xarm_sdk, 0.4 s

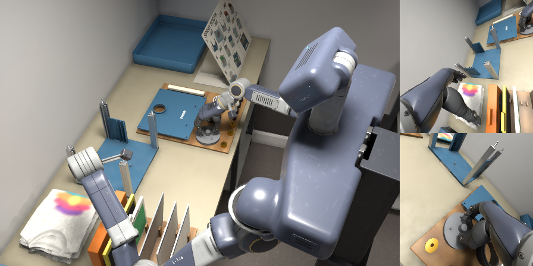R 493 -348 849, 0 0 -100, 89 45 0, 33, tips 15 23 124, 24 70 125, 6 71 125, -10 40 66, -21 39 59. L 571 188 1082, 0 0 -100, -77 63 0, 96, tips 15 12 123, 21 -106 124, 4 -106 125, -13 -107 122, -28 -104 102. Base. Camera -48 700 2055, 34 -61 -72, -88 -48 0
right.set_servo_cartesian([492.7, -348.0, 849.4, -179.9, -0.1, 116.9])
right.set_gripper_position(289)
right.move_thumb(14.8, 22.9, 124.0)
right.move_index(23.8, 70.3, 125.3)
right.move_middle(6.5, 70.8, 125.3)
right.move_ring(-9.5, 40.3, 65.9)
right.move_little(-21.4, 38.9, 59.4)
left.set_servo_cartesian([571.1, 187.7, 1082.4, 179.9, -0.2, -129.4])
left.set_gripper_position(850)
left.move_thumb(15.0, 12.0, 123.1)
left.move_index(21.1, -105.6, 124.2)
left.move_middle(4.0, -106.2, 125.3)
left.move_ring(-12.6, -106.9, 121.5)
left.move_little(-28.1, -104.4, 102.2)
base.move(0.0, 0.0, 0.0)

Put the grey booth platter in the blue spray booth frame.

right.set_servo_cartesian([493.1, -348.5, 839.6, -180.0, -0.1, 116.9])
right.set_gripper_position(290)
right.move_thumb(15.1, 23.5, 124.3)
right.move_index(23.8, 70.2, 125.4)
right.move_middle(6.5, 71.0, 125.4)
right.move_ring(-9.6, 40.4, 65.8)
right.move_little(-21.5, 39.5, 59.3)
left.set_servo_cartesian([571.0, 187.7, 1082.4, 179.9, -0.2, -129.4])
